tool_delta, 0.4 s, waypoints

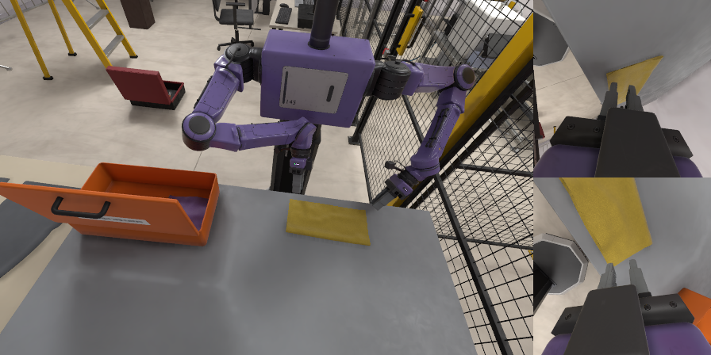R 147 721 528, 1 87 -49, -36 -45 -81, 27. L 438 745 481, -59 74 -32, -20 -52 -83, 19. Base. Camera 1657, 4 78 62, 100 -4 0

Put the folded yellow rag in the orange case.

R525510488509494532507 L505518476515504497506 B500500500
